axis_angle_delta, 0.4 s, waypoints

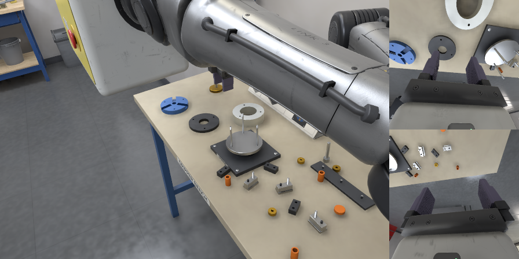R 283 -348 338, 0 0 -100, 0 -100 0, 94. L 368 217 172, 0 0 -100, -8 -100 0, 58. Base. Camera -140 -662 698, 32 75 -58, 88 -46 -11

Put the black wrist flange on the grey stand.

right position: 0.0 0.0 0.0; rotation: -0.94 -0.14 -0.30 0.1
left position: -5.7 9.5 -7.1; rotation: 0.02 -0.05 -1.00 1.9
base: 0.0 0.0 0.0
